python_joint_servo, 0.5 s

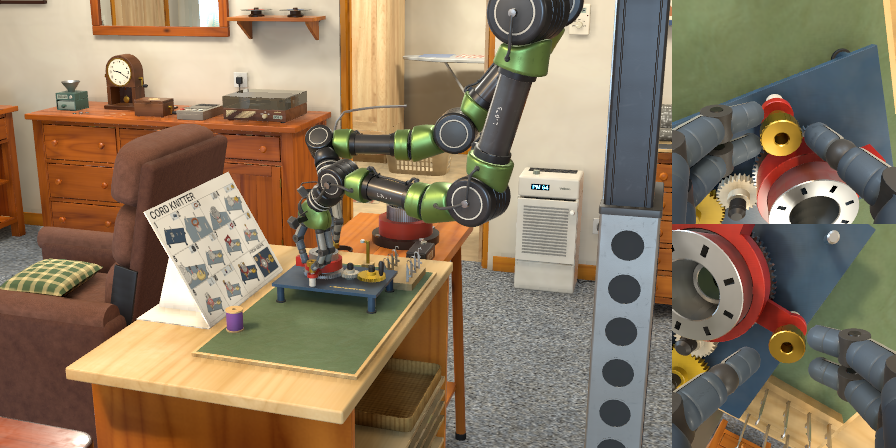R joints -5 30 59 42 -112 66, 589 -96 142, -7 10 -99, 59 -80 -12, 30, tips 0 -24 145, 12 23 146, -12 23 146. L joints -17 8 87 9 -49 168, 589 54 122, 11 -5 -99, 90 -43 12, 26, tips 0 22 146, 12 -21 146, -12 -21 147. Torso joints 804. Base. Camera -162 1936 795, 33 -90 -28, -94 -34 -1
right.servo_j([-0.081, 0.531, 1.022, 0.733, -1.947, 1.154])
right.gripper.move(0.030)
right.move_thumb(0.000, -0.024, 0.145)
right.move_index(0.012, 0.023, 0.146)
right.move_middle(-0.012, 0.023, 0.146)
left.servo_j([-0.290, 0.145, 1.527, 0.148, -0.860, 2.939])
left.gripper.move(0.026)
left.move_thumb(0.000, 0.022, 0.146)
left.move_index(0.012, -0.021, 0.146)
left.move_middle(-0.012, -0.021, 0.147)
torso.move(0.804)
base.move(0.000, 0.000, 0.000)

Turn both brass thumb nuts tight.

right.servo_j([-0.083, 0.532, 0.985, 0.725, -1.919, 1.131])
right.gripper.move(0.026)
right.move_thumb(0.000, -0.022, 0.145)
right.move_index(0.012, 0.021, 0.146)
right.move_middle(-0.012, 0.021, 0.146)
left.servo_j([-0.289, 0.145, 1.526, 0.149, -0.860, 2.937])
